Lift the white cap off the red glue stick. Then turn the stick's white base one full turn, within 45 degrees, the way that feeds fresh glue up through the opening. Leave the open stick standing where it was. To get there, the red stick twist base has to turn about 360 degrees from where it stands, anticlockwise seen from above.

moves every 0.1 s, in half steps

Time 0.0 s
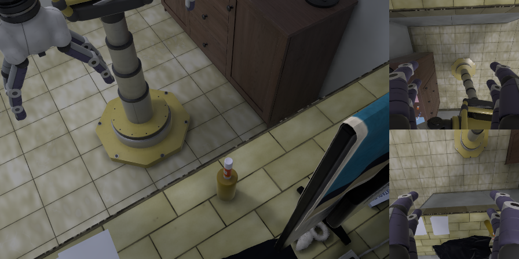C558 R403677396500600500589500547202t529383735i529616735m471616735r471384735e291615426 L509663476500600500411500454202t529617735i529383735m471383735r471617735e579600568

Rt500501500i500499500m500499500r500501500 Lt500499500i500501500m500501500r500499500
R506502497t500512500i500488500m500488500r500512500 L499500493500496500500t500488500i500512500m500512500r500488500
R516506490500496497500 L497502480497492500500
R530512479500492492500t500510500i500489500m500489500r500511500 L494504460496484499500t500489500i500511500m500511500r500489500
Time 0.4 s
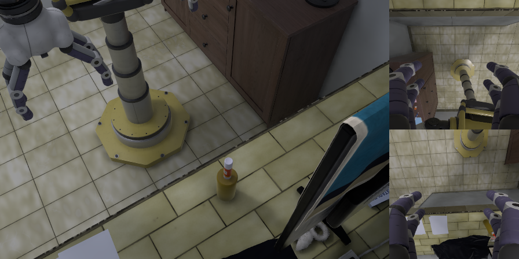C558 R405678395501600500588499548185t529395735i529605735m471605735r471395735e292616426 L508663473500600499413499450185t529606735i529395735m471395735r471605735e578600567

R544516470500490486500t500506499i500490499m500490499r500510499 L490506442494476500500t500494500i500511500m500511500r500489500
R554520463498486479500t500505500i500489500m500489500r500511500 L486508424492464500500t500495500i500511500m500511500r500489500e467474468
R568524457497480472500t500506500i500489500m500489500r500511500 L484508411487452501500t500495500i500511500m500511500r500489500e464474462
R568524457496478467500t500507500i500489500m500489500r500512500 L484508405484446501500t500493500i500511500m500511500r500489500e479492453
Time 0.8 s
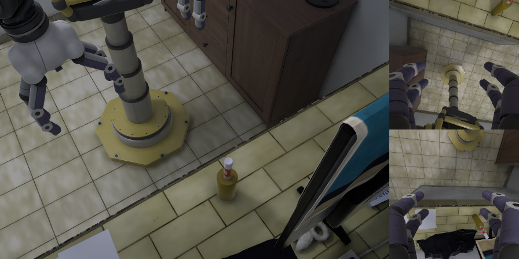C558 R416682388514599501581488557168t529401735i529594735m471594735r471406735e294622422 L506665459501600495428497430168t529599735i529406735m471406735r471594735e572595559

R566522456494478466500t500508500i500489500m500489500r500511500 L484508405482444504500t500492500i500511500m500511500r500489500e480496455
R563522459491476463500t500508500i500489500m500489500r500511500 L487510405480440506500t500492500i500511500m500511500r500489500e473488468
R559520463490478462500t500509500i500489500m500489500r500511500 L487506411480440509500t500492500i500511500m500511500r500489500e466478478
R554516466489478463500t500509500i500489500m500489500r500512500 L487504414480440509500t500492500i500511500m500511500r500489500
